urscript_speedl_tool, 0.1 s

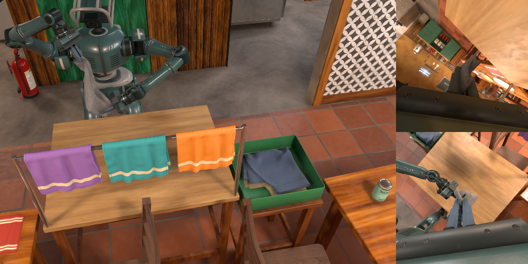R -517 933 1442, 45 86 -23, -44 -1 -90, 5. L -469 1244 1450, -89 42 -20, 39 45 -80, 8. Base. Camera 2242, 1 69 72, 100 -1 0

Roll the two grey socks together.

speedl(in_tool([0.000, 0.000, 0.000, 0.00, 0.00, 0.00]), a=5) # right
rq_move(255) # right
speedl(in_tool([0.000, 0.000, 0.000, 0.00, 0.00, 0.00]), a=5) # left
rq_move(247) # left
set_base([0.000, 0.000, 0.00])
